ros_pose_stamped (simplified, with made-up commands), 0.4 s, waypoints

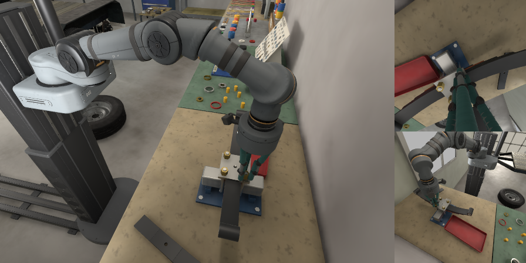R 702 -145 160, -1 0 -100, 24 -97 0, 18. Base. Camera 633 -539 669, -14 72 -68, 98 21 2
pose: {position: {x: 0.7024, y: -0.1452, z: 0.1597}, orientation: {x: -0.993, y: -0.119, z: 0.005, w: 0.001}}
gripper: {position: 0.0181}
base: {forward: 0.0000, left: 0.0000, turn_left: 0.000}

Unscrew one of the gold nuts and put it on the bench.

pose: {position: {x: 0.7035, y: -0.1452, z: 0.1598}, orientation: {x: -0.843, y: -0.538, z: 0.003, w: 0.003}}
gripper: {position: 0.0137}
